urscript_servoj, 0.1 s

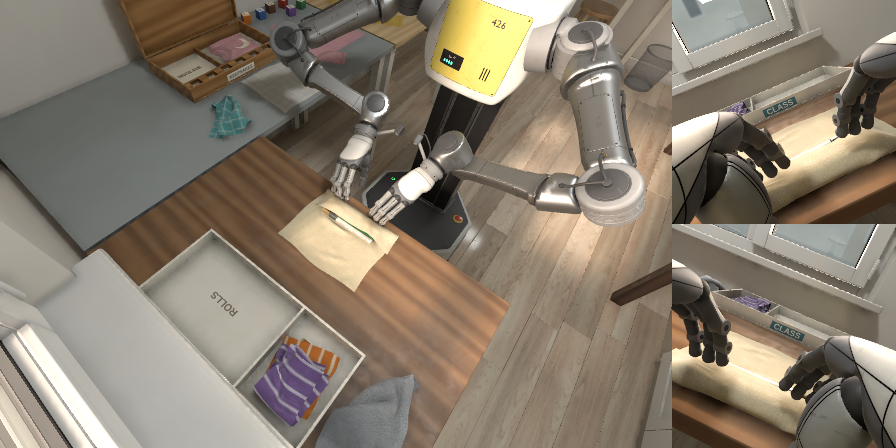R joints 55 48 -92 130 -6 -77 115, 544 -53 41, 28 27 -92, 96 0 29, 80, tips 11 3 134, 25 99 135, 7 99 135, -12 100 132. L joints 69 48 -107 130 -6 -76 130, 541 47 40, 28 -28 -92, -96 0 -29, 74, tips 11 -6 134, 25 -96 136, 7 -96 135, -11 -97 132. Torso joints 678. Base. Camera 1082 261 774, -46 -31 -83, -63 77 6
servoj([0.9536, 0.8410, -1.5973, 2.2644, -0.1042, -1.3433, 2.0140]) # right
rq_move(59) # right
set_thumb([0.011, 0.003, 0.134]) # right
set_index([0.025, 0.099, 0.135]) # right
set_middle([0.007, 0.099, 0.135]) # right
set_ring([-0.012, 0.100, 0.132]) # right
servoj([1.1987, 0.8401, -1.8761, 2.2669, -0.1050, -1.3326, 2.2730]) # left
rq_move(72) # left
set_thumb([0.011, -0.006, 0.134]) # left
set_index([0.025, -0.096, 0.136]) # left
set_middle([0.007, -0.096, 0.135]) # left
set_ring([-0.011, -0.097, 0.132]) # left
set_torso([0.678])
set_base([0.000, 0.000, 0.0000])

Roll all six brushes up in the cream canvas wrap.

servoj([0.9403, 0.8345, -1.6015, 2.2525, -0.1286, -1.3389, 2.0193]) # right
rq_move(16) # right
set_thumb([0.009, -0.007, 0.133]) # right
set_index([0.025, 0.109, 0.135]) # right
set_middle([0.007, 0.109, 0.135]) # right
set_ring([-0.012, 0.109, 0.132]) # right
servoj([1.1998, 0.8342, -1.8937, 2.2586, -0.1190, -1.3312, 2.2892]) # left
rq_move(30) # left
set_thumb([0.010, 0.004, 0.133]) # left
set_index([0.025, -0.106, 0.136]) # left
set_middle([0.007, -0.106, 0.135]) # left
set_ring([-0.011, -0.107, 0.132]) # left
